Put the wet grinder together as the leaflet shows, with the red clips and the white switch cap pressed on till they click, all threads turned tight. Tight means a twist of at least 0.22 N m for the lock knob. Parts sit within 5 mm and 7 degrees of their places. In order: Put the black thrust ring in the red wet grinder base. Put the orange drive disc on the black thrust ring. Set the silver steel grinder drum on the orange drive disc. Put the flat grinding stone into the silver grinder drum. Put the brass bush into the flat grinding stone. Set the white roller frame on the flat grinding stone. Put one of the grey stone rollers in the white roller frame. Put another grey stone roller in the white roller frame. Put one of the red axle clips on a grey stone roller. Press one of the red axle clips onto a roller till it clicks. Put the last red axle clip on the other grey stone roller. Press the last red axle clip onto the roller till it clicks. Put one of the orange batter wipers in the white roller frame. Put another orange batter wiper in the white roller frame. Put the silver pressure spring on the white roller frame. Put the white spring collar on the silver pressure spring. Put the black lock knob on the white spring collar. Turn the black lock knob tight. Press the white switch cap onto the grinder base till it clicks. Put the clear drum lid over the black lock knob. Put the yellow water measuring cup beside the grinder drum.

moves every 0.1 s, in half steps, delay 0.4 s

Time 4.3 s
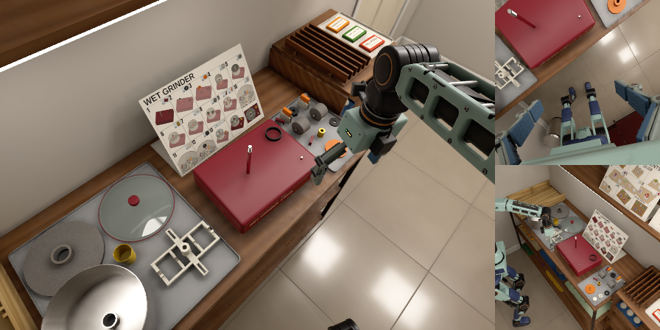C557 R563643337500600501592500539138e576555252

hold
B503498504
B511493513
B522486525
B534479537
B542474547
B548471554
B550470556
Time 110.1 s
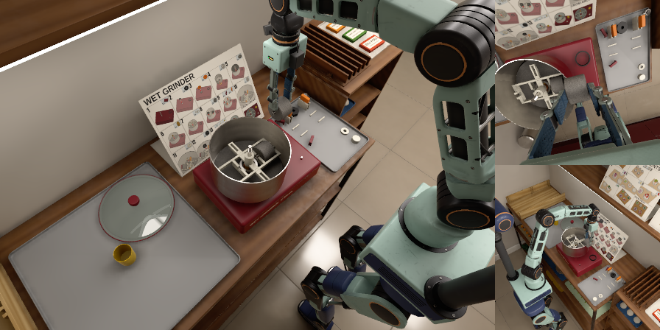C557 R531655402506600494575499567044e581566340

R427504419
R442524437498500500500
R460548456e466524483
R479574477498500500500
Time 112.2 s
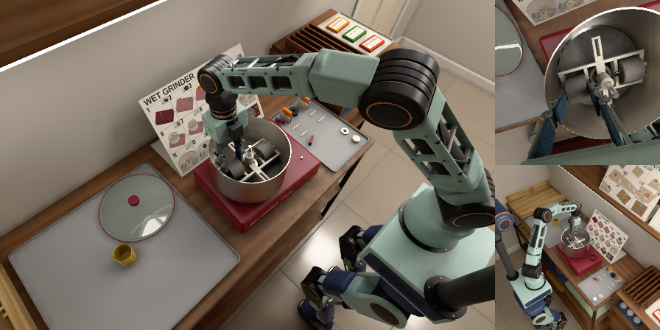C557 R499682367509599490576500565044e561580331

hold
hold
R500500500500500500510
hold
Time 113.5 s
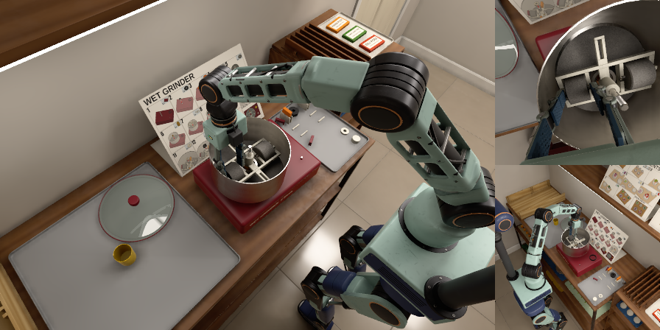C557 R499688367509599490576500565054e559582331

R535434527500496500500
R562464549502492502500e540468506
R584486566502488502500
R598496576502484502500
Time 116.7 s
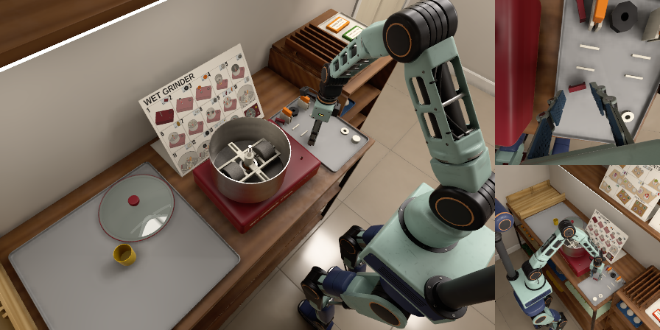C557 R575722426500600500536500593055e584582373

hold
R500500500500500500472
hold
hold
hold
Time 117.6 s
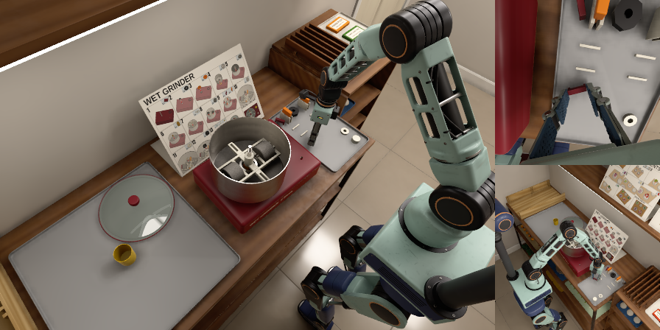C557 R575725426500600500536500593038e583584375

R498484500
R494464497e497480475
R484436486500496500500
R469412475500492500500
R455400463500488500500
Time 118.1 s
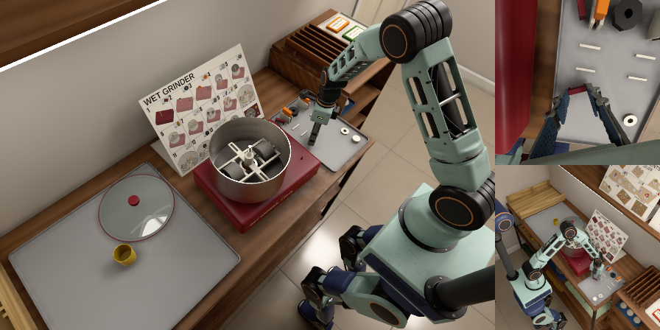C557 R575724426500600500536500593038e583584375

R444400454498484498500
R438400451498480498500
R438402451498478498500
R438402451498476500500
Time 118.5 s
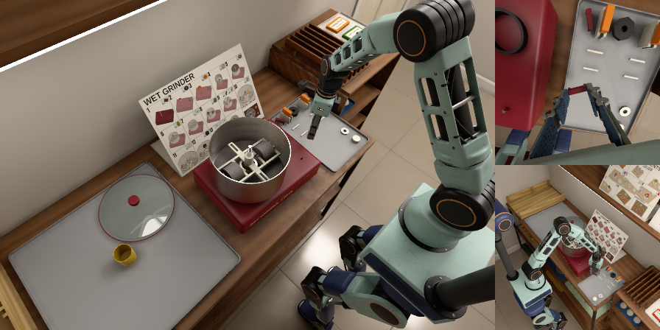C557 R570709422499600501533499595038e584576366

R436400451498474500500
R435404448498472500500
R429414444498468500500
R418430434498462500500
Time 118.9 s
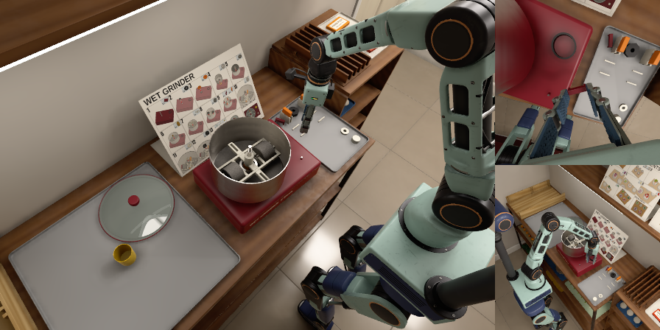C557 R557687411500600501518499598038e588566350

R409450429500458500500
R402472424500454500500e475506478
R400488419498452500500e462512483
R402498420498456500500
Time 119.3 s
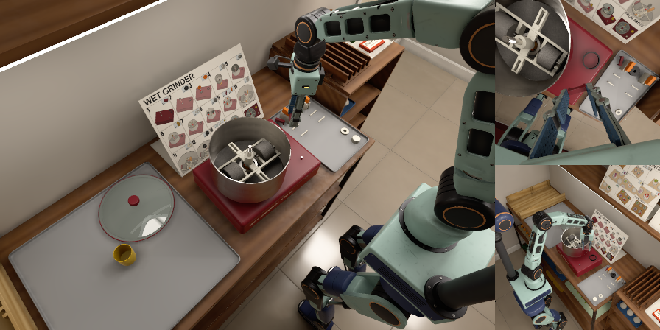C557 R542667400500600500496500600038e594560340

R400500421500458502500
R402504422500462502500
R404510422500466502500
R420524434498474502500
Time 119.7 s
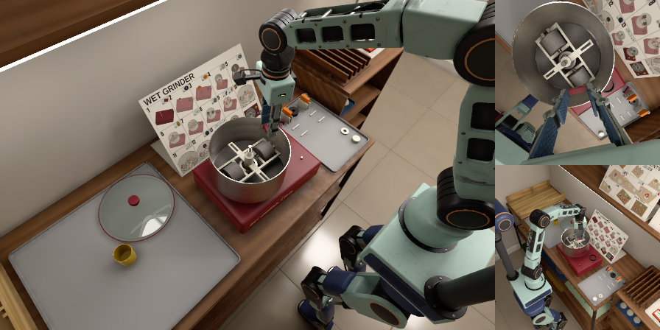C557 R521662383501600500462500593038e589561336

R442540453500484502500
R469566475
R487584490500498502500
R498576498
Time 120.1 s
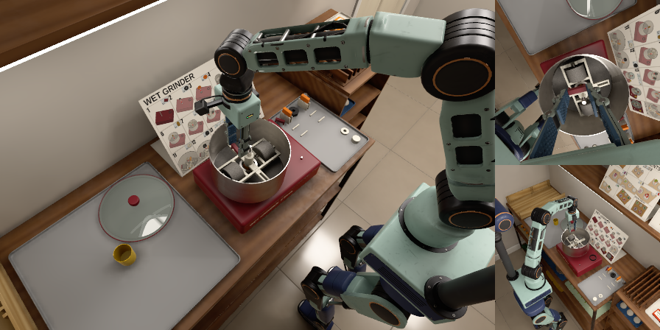C557 R500663366501600501439500579038e578566334

R502548500e486512498
R502520500
R500506500
R500500502
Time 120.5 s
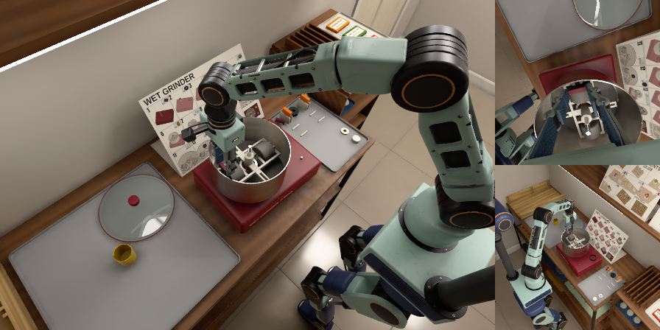C557 R494678361501600500435500576038e570572334

hold
hold
R498508500
R498516500500502500500
R498518500
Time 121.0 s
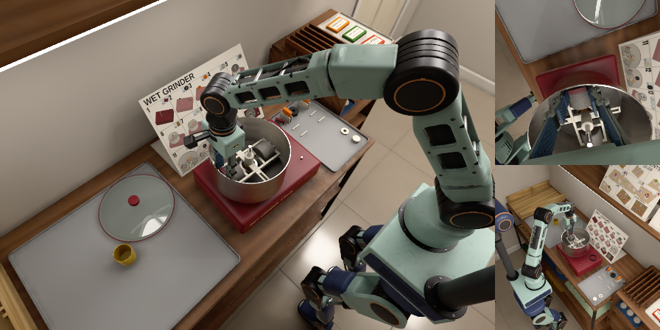C557 R494682361500600500435500576038e568574333

R500512500
R500508498
hold
hold
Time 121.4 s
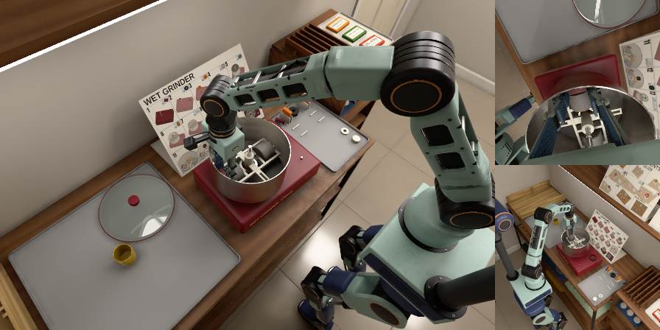C557 R494685361500600500435500576038e567574334

R498500498
R498494498
R500488500
R500486500
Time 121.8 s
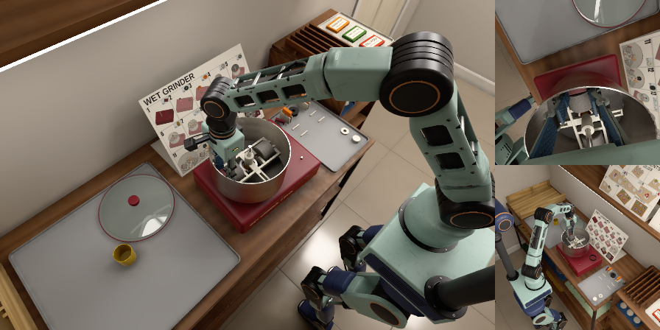C557 R494685361500600500435500576038e567575334

R500490500
R500496500
hold
hold
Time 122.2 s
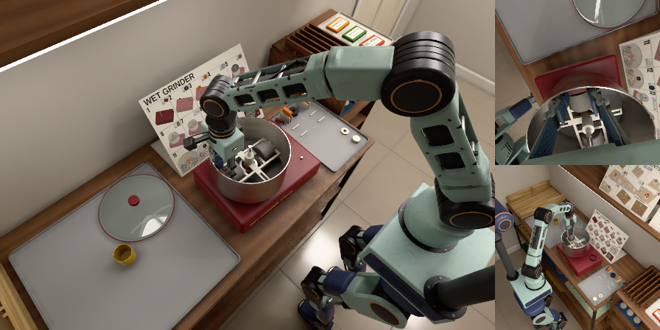C557 R494684361500600500435500576038e567574334

R500506502
R502514502
R502516500
R500512500
R500508500
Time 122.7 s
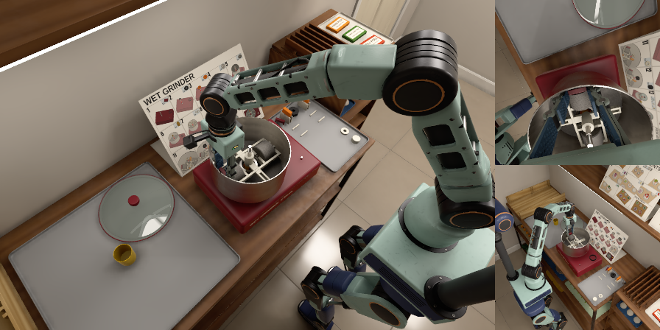C557 R494683361500600500435500576038e568574333

hold
hold
hold
R500500500500500500510
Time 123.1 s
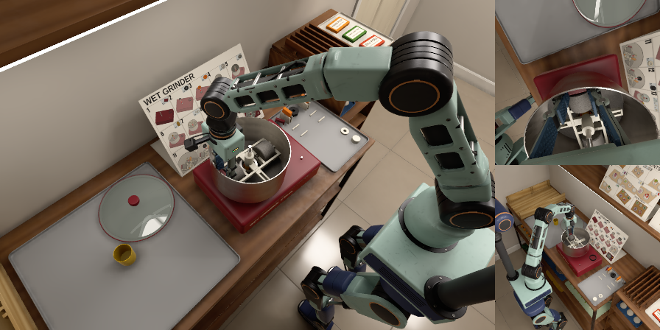C557 R494686361500600500435500576038e567575334

R500500500500500500509
hold
hold
hold
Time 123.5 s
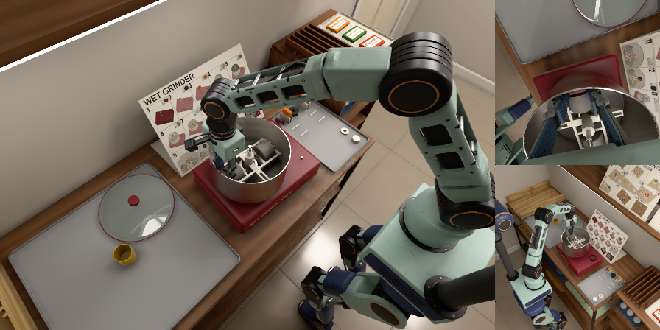C557 R494686361500600500435500576038e567575334

hold
R500494500
R498488500500500500485
R498488498498500502500
R496494497498500502468
R496498497498500502500
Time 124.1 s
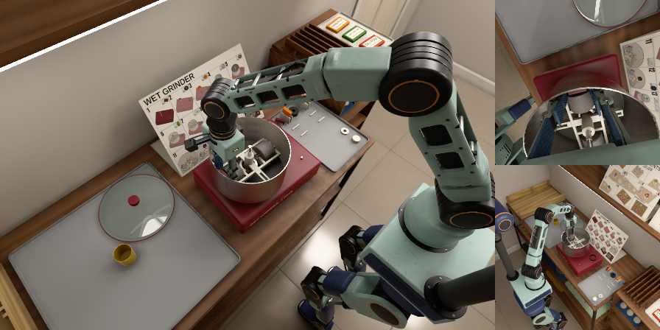C557 R494686361500600500435500576047e567575334

R497500495498500502474
R497500495497500504500
R496500497
R498506500
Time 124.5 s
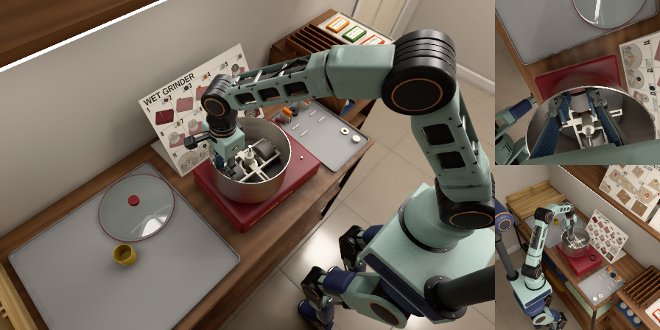C557 R494684361499600499435500576026e567574334

R498516500
R500518500
R502516500
R502516500
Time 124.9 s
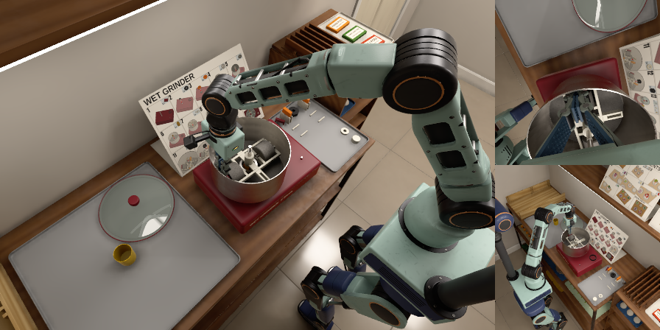C557 R493684360497600498435500576000e568574335

R500520500
R500524500
R500524500
R500526500
